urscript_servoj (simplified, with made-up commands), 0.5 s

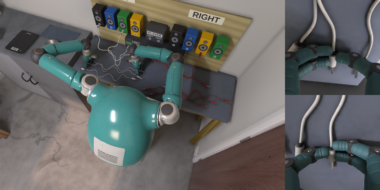R joints 121 21 -87 86 96 -89 80, 437 68 861, 4 -19 -98, 99 17 0, 5, tips 0 -13 129, 12 7 130, -12 10 131. L joints 102 114 -95 125 87 -76 42, 353 470 861, -2 19 -98, -99 -13 0, 5, tips 0 13 129, 12 -8 129, -12 -11 130. Torso joints 407. Base. Camera -293 -224 1978, 43 16 -89, 36 -93 1
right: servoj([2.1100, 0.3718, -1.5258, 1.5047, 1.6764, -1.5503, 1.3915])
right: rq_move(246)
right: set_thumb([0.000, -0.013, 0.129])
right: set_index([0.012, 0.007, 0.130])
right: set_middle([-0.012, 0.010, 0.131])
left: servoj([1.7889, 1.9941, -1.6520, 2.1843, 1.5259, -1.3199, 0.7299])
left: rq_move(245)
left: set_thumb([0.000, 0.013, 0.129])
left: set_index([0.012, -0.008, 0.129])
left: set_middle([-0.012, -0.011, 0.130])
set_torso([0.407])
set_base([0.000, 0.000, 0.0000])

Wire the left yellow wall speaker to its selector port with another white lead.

right: servoj([2.1512, 0.3988, -1.4856, 1.5584, 1.7009, -1.5862, 1.3909])
right: rq_move(255)
right: set_thumb([0.000, -0.003, 0.123])
right: set_index([0.012, 0.000, 0.126])
right: set_middle([-0.012, 0.000, 0.125])
left: servoj([1.8323, 2.0390, -1.5764, 2.2030, 1.5917, -1.4200, 0.6877])
left: rq_move(255)
left: set_thumb([0.000, 0.003, 0.124])
left: set_index([0.012, 0.000, 0.127])
left: set_middle([-0.012, -0.002, 0.126])
set_base([0.000, 0.000, -0.0001])
